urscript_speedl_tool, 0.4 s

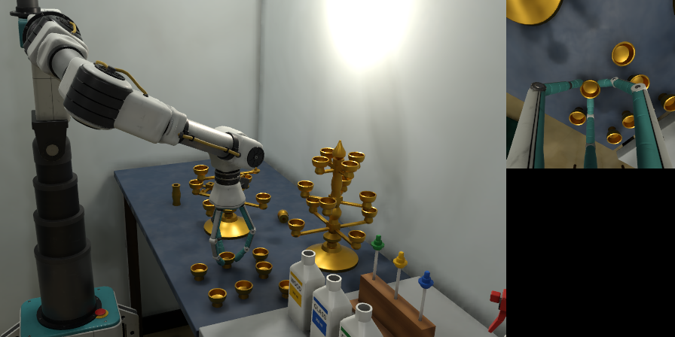R -49 690 1204, 0 100 0, 52 0 -86, 32, tips 0 -23 198, 19 11 198, -20 11 199. Base. Camera 719, 1 35 94, 100 -2 0

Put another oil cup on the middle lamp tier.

speedl(in_tool([0.001, 0.001, -0.087, 0.00, 0.00, 0.00]), a=5)
rq_move(230)
set_thumb([0.000, 0.000, 0.000])
set_index([0.000, 0.000, 0.000])
set_middle([0.000, 0.000, 0.000])
set_base([0.000, 0.000, 0.000])
